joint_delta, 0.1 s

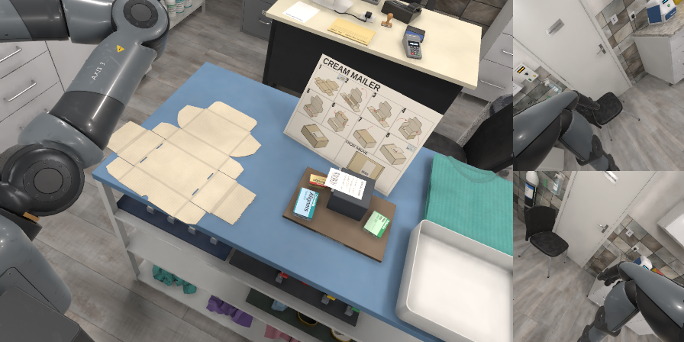R joints -39 105 63 137 89 -71 54, 458 -272 1298, 0 0 -100, 100 0 0, 96, tips 17 -13 122, 29 106 123, 6 107 125, -18 107 121. L joints 47 63 -24 126 58 -98 56, 554 200 1265, 0 0 -100, -100 0 0, 96, tips 17 13 122, 29 -106 123, 6 -107 125, -18 -107 121. Torso joints 787. Base. Camera -310 -57 1767, 18 -60 -78, -90 -43 12

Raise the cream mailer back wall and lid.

R499501498497499503499500 L504497495497498500501500 B500500478
